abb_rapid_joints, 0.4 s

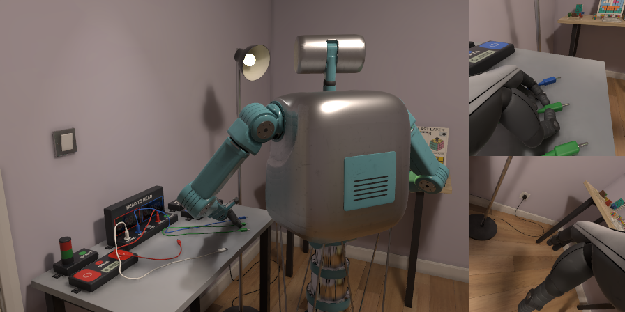R joints -14 38 -7 104 21 -43 20, 367 -360 -12, 0 0 -100, 100 0 0, 96, tips 15 -12 123, 21 106 124, 4 106 125. L joints 20 38 -49 83 78 -22 7, 434 133 0, -11 -64 -76, -99 17 0, 0, tips 18 -35 107, 19 -57 109, 6 -43 67. Torso joints 377. Base. Camera -921 712 657, 90 -37 -23, -38 -92 -1
T_ROB_R: MoveAbsJ [-14.3,38.0,-6.5,104.0,21.5,-43.3,20.0], vmax, fine, tool0;
T_ROB_R: g_MoveTo 96.0;
T_ROB_R: Set_thumb [15.1,-12.0,123.1];
T_ROB_R: Set_index [21.2,105.6,124.3];
T_ROB_R: Set_middle [4.1,106.3,125.3];
T_ROB_L: MoveAbsJ [20.2,38.1,-49.1,82.7,78.5,-21.7,7.2], vmax, fine, tool0;
T_ROB_L: g_MoveTo 0.2;
T_ROB_L: Set_thumb [18.1,-35.2,106.8];
T_ROB_L: Set_index [18.7,-57.4,108.6];
T_ROB_L: Set_middle [6.3,-43.3,66.6];
Set_torso [376.8];
Set_base [0.0,0.0,0.0];

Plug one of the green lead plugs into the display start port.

T_ROB_R: Set_thumb [15.0,-12.0,123.1];
T_ROB_L: MoveAbsJ [20.0,40.8,-47.0,91.5,59.6,-26.9,22.6], vmax, fine, tool0;
T_ROB_L: g_MoveTo 0.0;
T_ROB_L: Set_thumb [21.1,-59.0,88.9];
T_ROB_L: Set_index [23.7,-33.4,89.9];
T_ROB_L: Set_middle [6.5,-44.3,63.1];
Set_base [-0.1,0.1,0.0];
